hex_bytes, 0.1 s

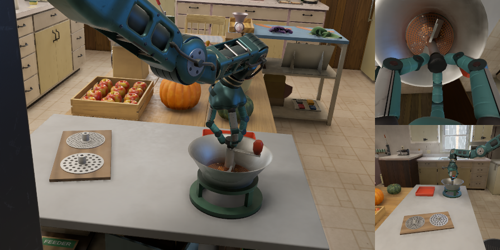R 140 448 956, 18 98 -8, 90 -19 -39, 28, tips 0 -24 152, 19 11 153, -18 10 152. Base. Camera 1430, 2 40 92, 100 -5 0

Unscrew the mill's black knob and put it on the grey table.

80080080080089252FE8E800800800800800800800800800800800800
